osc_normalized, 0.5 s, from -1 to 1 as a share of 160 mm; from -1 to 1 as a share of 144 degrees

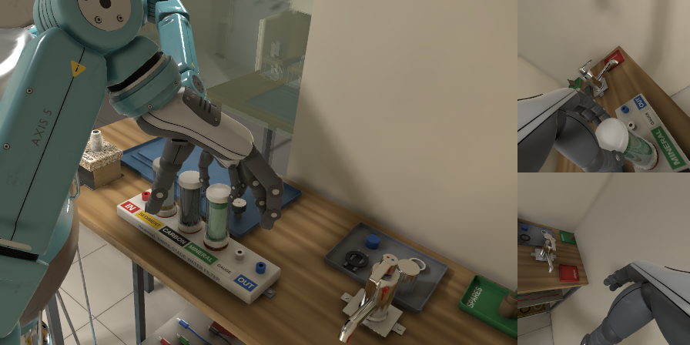R 418 -301 466, 0 0 -100, 100 -1 0, 96, tips 15 -12 123, 21 106 124, 4 106 125. L 428 145 178, 0 0 -100, -88 47 0, 49, tips 15 -15 124, 25 -79 125, 6 -79 125. Base. Camera 425 -706 771, 8 84 -53, 99 -3 10

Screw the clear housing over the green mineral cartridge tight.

[0.000, 0.000, 0.000, 0.000, 0.000, 0.000, -1.00, 0.000, 0.000, 0.000, 0.000, 0.000, 0.000, 0.000, 0.000, 0.000, 0.001, 0.002, -0.001, 0.000, 0.000, -0.186, 0.27, -0.003, 0.028, 0.005, 0.002, -0.009, 0.001, -0.001, -0.007, -0.001, 0.000, 0.000, 0.000]
